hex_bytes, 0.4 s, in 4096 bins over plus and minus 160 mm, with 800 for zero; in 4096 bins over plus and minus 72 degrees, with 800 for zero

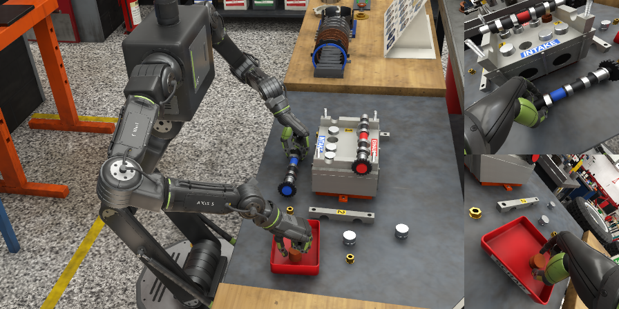R 85 994 994, 3 100 0, 99 -2 12, 23, tips 15 21 125, 15 72 126, 7 45 63, -10 43 56, -22 42 51. L 117 1008 1426, -20 92 -33, -96 -12 25, 7, tips 15 -38 120, 14 -74 124, 6 -45 62, -10 -43 56, -22 -41 51. Base. Camera 1026, -4 57 82, 100 7 0

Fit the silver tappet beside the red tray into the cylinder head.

80A84E70F800800800BFB7FF7EF8008058138017FA7F58758007EA84A8007E7832800800800800800800ED2800800800800800800800800800800800800800800800800800800
